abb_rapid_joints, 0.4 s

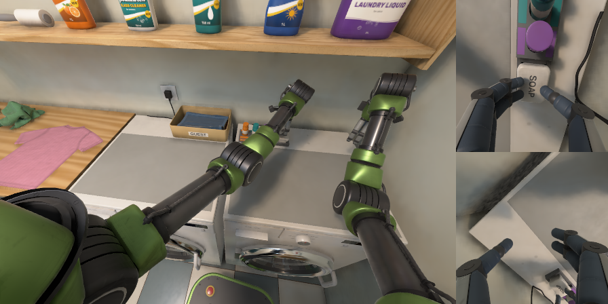R joints 8 58 77 -11 -96 -168, 748 -341 139, 0 0 -100, -90 43 0, 62, tips 0 -40 145, 12 39 146, -12 39 146. L joints -25 68 42 -22 -77 -150, 783 -58 72, -1 3 -100, 99 13 -1, 25, tips 0 22 145, 12 -21 147, -12 -20 147. Torso joints 427. Base. Camera 113 20 583, 66 19 -73, 27 -96 0
T_ROB_R: MoveAbsJ [8.3,57.7,77.2,-11.1,-96.1,-167.9], vmax, fine, tool0;
T_ROB_R: g_MoveTo 61.9;
T_ROB_R: Set_thumb [0.0,-40.0,145.1];
T_ROB_R: Set_index [11.5,39.1,146.4];
T_ROB_R: Set_middle [-11.5,39.0,146.2];
T_ROB_L: MoveAbsJ [-25.0,68.3,41.9,-22.0,-76.8,-149.6], vmax, fine, tool0;
T_ROB_L: g_MoveTo 24.8;
T_ROB_L: Set_thumb [0.0,21.6,145.2];
T_ROB_L: Set_index [11.5,-20.7,146.5];
T_ROB_L: Set_middle [-11.5,-19.9,146.6];
Set_torso [427.1];
Set_base [0.0,0.0,0.0];

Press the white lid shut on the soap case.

T_ROB_R: g_MoveTo 62.5;
T_ROB_R: Set_thumb [0.0,-39.6,145.1];
T_ROB_R: Set_index [11.5,39.2,146.5];
T_ROB_R: Set_middle [-11.5,39.1,146.3];
T_ROB_L: MoveAbsJ [-23.7,63.6,52.1,-20.4,-81.0,-152.3], vmax, fine, tool0;
T_ROB_L: g_MoveTo 25.2;
T_ROB_L: Set_thumb [0.0,21.9,145.3];
T_ROB_L: Set_index [11.5,-20.5,146.2];
T_ROB_L: Set_middle [-11.5,-19.6,146.4];
